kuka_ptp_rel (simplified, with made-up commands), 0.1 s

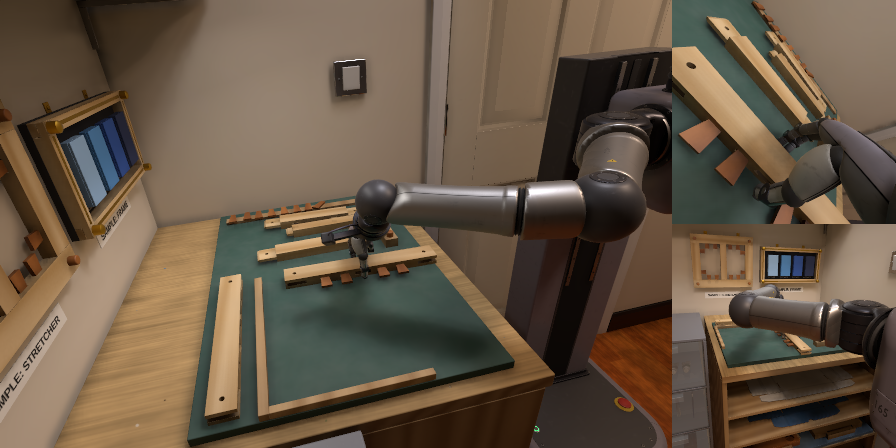R joints 88 40 -87 85 59 -68 63, 19 -627 31, 0 0 -100, -100 3 0, 52, tips 13 7 105, 20 72 106, 6 72 105, -8 34 56. Torso joints 715. Base. Camera 620 -771 449, -87 15 -46, 21 98 -8

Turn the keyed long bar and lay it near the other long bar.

PTP_REL {A1 -0.05, A2 0.01, A3 0.01, A4 -0.04, A5 0.03, A6 -0.03, A7 0.01}
GRIP(46.7)
SET_thumb({thumb_x -0.1, thumb_y 4.7, thumb_z 0.0})
SET_index({index_x 0.0, index_y -2.8, index_z 0.0})
SET_middle({middle_x -0.2, middle_y -4.1, middle_z -0.1})
